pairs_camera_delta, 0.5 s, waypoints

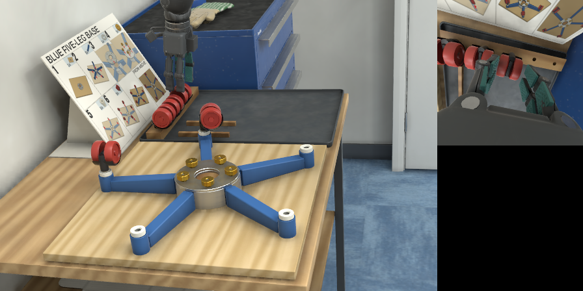R -105 -176 1710, 0 85 52, 31 -50 81, 53. Base. Camera 657, -10 -90 -42

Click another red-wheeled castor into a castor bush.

position x=+1 y=+10 z=+6 | base forward=+0 left=+0 turn_left=+0.0
